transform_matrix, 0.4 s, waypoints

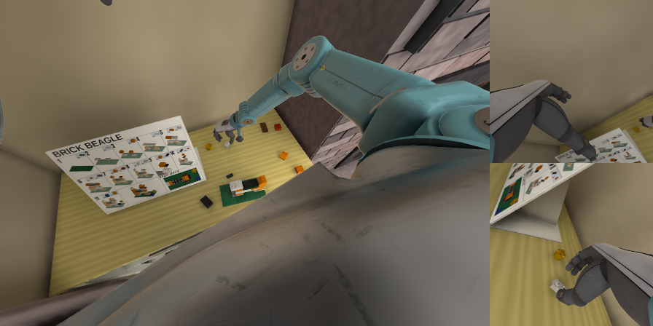R 540 -197 779, 0 1 -100, 80 61 0, 41, tips 15 19 124, 24 74 126, 6 74 125. L 542 -31 1323, 0 0 -100, -100 0 0, 96, tips 15 12 123, 21 -106 124, 4 -106 125. Base. Camera 100 -34 1417, 40 -25 -88, -53 -85 0
right matrix: -0.606 0.795 -0.005 0.540 0.795 0.606 0.006 -0.197 0.008 0.000 -1.000 0.779; gripper: 0.041; thumb: 0.015 0.019 0.124; index: 0.024 0.074 0.126; middle: 0.006 0.074 0.125
left matrix: 0.000 -1.000 0.000 0.542 -1.000 0.000 -0.001 -0.031 0.001 0.000 -1.000 1.323; gripper: 0.096; thumb: 0.015 0.012 0.123; index: 0.021 -0.106 0.124; middle: 0.004 -0.106 0.125
base: 0.000 0.000 0.000

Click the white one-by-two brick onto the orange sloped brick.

right matrix: -0.609 0.793 -0.004 0.547 0.793 0.609 -0.001 -0.201 0.002 -0.003 -1.000 0.776; gripper: 0.040; middle: 0.007 0.074 0.125
left matrix: 0.000 -1.000 0.000 0.542 -1.000 0.000 -0.002 -0.031 0.002 0.000 -1.000 1.323
